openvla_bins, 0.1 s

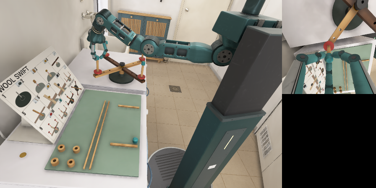R -259 -220 969, -11 80 59, 74 46 -49, 24, tips 0 -20 151, 17 10 151, -18 11 151. Base. Camera 621, 12 -80 -58

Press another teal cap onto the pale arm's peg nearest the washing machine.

128 128 128 128 128 128 46 128 127 129 129 129 129 127 129 129 128 128 128
